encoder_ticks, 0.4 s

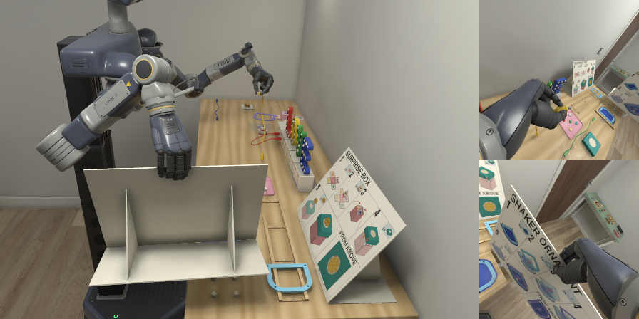R joints 107 83 -50 103 65 -110 42, 266 -568 1221, -5 9 -99, 46 -88 -11, 0, tips 18 47 122, 20 59 125, 4 53 125, -11 48 119, -28 54 110. L joints 46 60 -44 75 99 -84 14, 542 162 1181, -31 -78 -55, -93 37 0, 0, tips 17 -37 123, 16 -58 125, 7 -45 63, -10 -43 55, -22 -42 50. Torso joints 672. Base. Camera 346 -1327 1667, 7 88 -47, 100 -6 4
3263,2995,1484,3216,2784,793,2528,0,18,47,122,20,59,125,4,53,125,-11,48,119,-28,54,110,2571,2726,1553,2903,3169,1094,2208,0,17,-37,123,16,-58,125,7,-45,63,-10,-43,55,-22,-42,50,672,0,0,2048

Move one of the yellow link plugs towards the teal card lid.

3263,2996,1485,3216,2785,792,2528,0,11,76,104,19,31,112,5,44,119,-11,44,117,-27,53,110,2658,2599,1483,3019,3140,999,2076,0,19,-62,112,20,-33,113,7,-45,63,-10,-44,55,-22,-42,50,672,0,0,2048
